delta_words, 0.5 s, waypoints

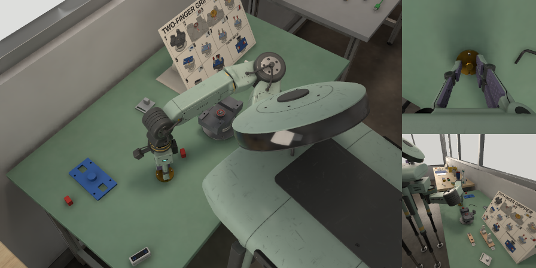R -118 1145 706, 0 100 0, -29 0 96, 30. Base. Camera 1173, 0 80 60, 100 0 0

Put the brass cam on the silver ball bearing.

R right 0 close 24 B500500500
